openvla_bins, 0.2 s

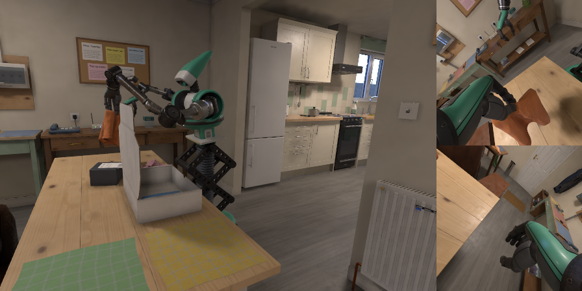R -622 -214 1703, -2 98 22, -88 8 -46, 34, tips 15 22 125, 21 71 125, 4 71 125, -12 71 122, -27 73 110. L -538 -176 1281, -3 98 21, 47 20 -86, 0, tips 16 -37 125, 22 -50 126, 8 -50 126, -12 -47 122, -27 -49 109. Base. Camera 1205, 3 -98 -21

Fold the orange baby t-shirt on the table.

128 128 128 128 128 128 89 128 128 128 128 128 128 128 128 128 128 128 128 128 128 128 129 128 128 128 125 127 0 128 128 128 128 128 128 128 128 128 128 128 128 128 128 128 128 128 128
